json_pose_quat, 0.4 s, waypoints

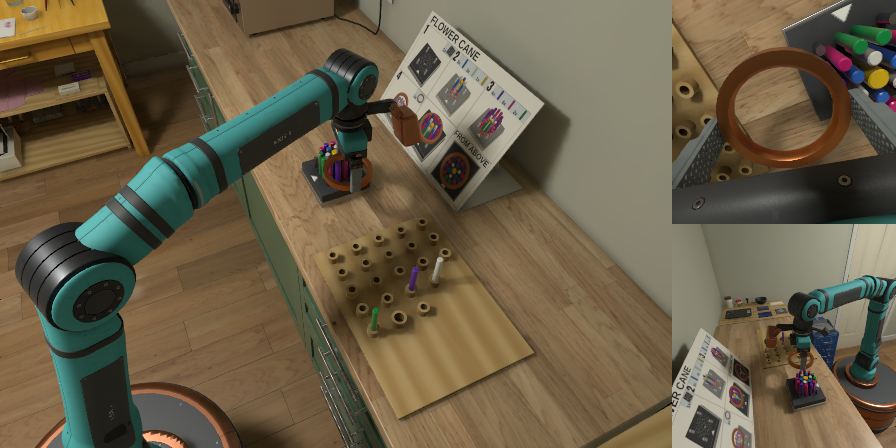R 654 375 129, 0 -1 -100, 0 100 -1, 107. Camera 444 -363 861, 15 62 -77, 97 -24 0
{"arm": {"position": [0.654, 0.375, 0.129], "rotation": [0.002, -0.001, 1.000, -0.003], "gripper": 0.107}}

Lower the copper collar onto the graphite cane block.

{"arm": {"position": [0.648, 0.457, 0.126], "rotation": [0.002, -0.001, 1.000, 0.000], "gripper": 0.097}}
